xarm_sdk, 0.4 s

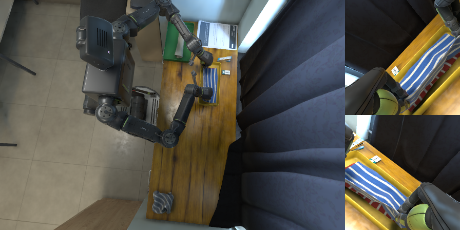R 544 20 838, -3 15 -99, 99 13 -1, 0, tips 15 41 125, 18 51 126, 4 48 125, -13 47 122, -27 49 110. L 541 211 837, 2 4 -100, -98 21 -1, 0, tips 15 -39 125, 21 -50 126, 4 -47 125, -12 -47 122, -28 -49 109. Base. Camera 367 -360 1922, -2 20 -98, 100 8 0
right.set_servo_cartesian([543.7, 20.3, 837.6, -179.6, -8.5, 97.3])
right.set_gripper_position(0)
right.move_thumb(14.9, 41.0, 125.3)
right.move_index(18.3, 51.2, 125.7)
right.move_middle(3.8, 47.6, 124.6)
right.move_ring(-12.7, 46.7, 121.8)
right.move_little(-27.1, 49.3, 109.5)
left.set_servo_cartesian([540.7, 210.9, 836.5, -179.5, 2.7, -102.2])
left.set_gripper_position(0)
left.move_thumb(14.5, -39.2, 125.2)
left.move_index(20.5, -50.2, 125.5)
left.move_middle(4.1, -46.7, 125.2)
left.move_ring(-12.0, -47.4, 122.0)
left.move_little(-27.9, -49.3, 108.9)
base.move(0.0, 0.0, 0.0)

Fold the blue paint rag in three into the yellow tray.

right.set_servo_cartesian([546.2, 20.5, 835.6, -179.4, -8.8, 97.3])
right.set_gripper_position(3)
right.move_thumb(17.0, 65.9, 115.1)
right.move_index(19.4, 36.2, 119.8)
right.move_middle(4.6, 42.9, 122.6)
left.set_servo_cartesian([543.6, 210.9, 835.5, -180.0, 2.5, -102.3])
left.move_thumb(17.5, -64.3, 114.8)
left.move_index(19.4, -35.7, 119.7)
left.move_middle(4.6, -41.5, 122.3)
left.move_little(-27.8, -49.2, 108.9)
base.move(0.1, 0.0, 0.0)
